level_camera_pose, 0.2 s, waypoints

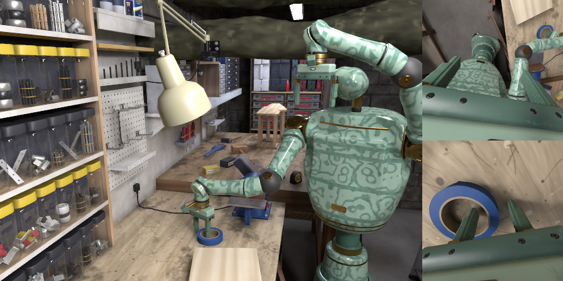R -51 718 1285, 0 100 0, -75 0 66, 54. L 334 127 1052, 0 100 0, -75 0 66, 110. Camera 737, 0 23 97, 100 2 0
R487679571500600500425500566054 L584532513500600500425500566110

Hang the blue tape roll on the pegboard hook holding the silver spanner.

R487680571500600500425500566014
